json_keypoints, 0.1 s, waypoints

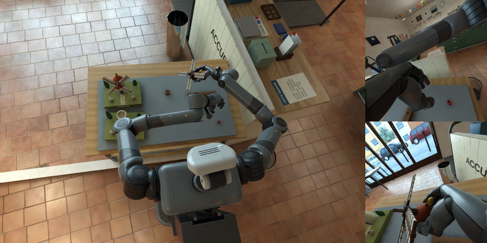R 669 -143 175, -6 85 -53, 96 -10 -27, 50, tips 17 12 124, 26 79 125, 6 79 125, -14 42 56. L 427 -211 214, -12 -28 -95, -52 84 -18, 32, tips 17 -23 124, 26 -71 125, 6 -71 125, -13 -40 66. Base. Camera 32 136 1184, 33 -14 -93, -15 -98 10
{"right": {"points": [676.2, -244.3, 238.2, 635.9, -138.9, 184.4, 703.0, -146.1, 165.7], "thumb": [16.5, 12.5, 123.6], "index": [26.4, 78.7, 124.8], "middle": [5.6, 79.3, 124.5], "ring": [-13.5, 42.3, 56.2]}, "left": {"points": [441.1, -178.0, 328.0, 413.4, -189.4, 208.9, 440.3, -233.1, 218.3], "thumb": [16.6, -22.7, 123.7], "index": [25.7, -71.3, 124.8], "middle": [5.6, -71.3, 124.8], "ring": [-13.1, -40.2, 66.5]}, "base": [0.0, 0.0, 0.000]}

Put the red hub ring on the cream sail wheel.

{"right": {"points": [674.9, -243.6, 238.6, 642.9, -138.8, 182.4, 696.1, -145.3, 167.5], "thumb": [20.0, 40.6, 118.6], "index": [25.5, 64.7, 122.7], "middle": [5.6, 66.0, 121.7], "ring": [-13.4, 42.4, 56.1]}, "left": {"points": [440.0, -216.2, 248.1, 410.3, -223.0, 129.1, 436.9, -267.3, 136.4], "thumb": [16.6, -22.5, 124.0], "index": [25.7, -71.9, 124.6], "middle": [5.6, -70.7, 124.3], "ring": [-13.3, -39.9, 65.8]}, "base": [-0.3, 0.0, 0.001]}
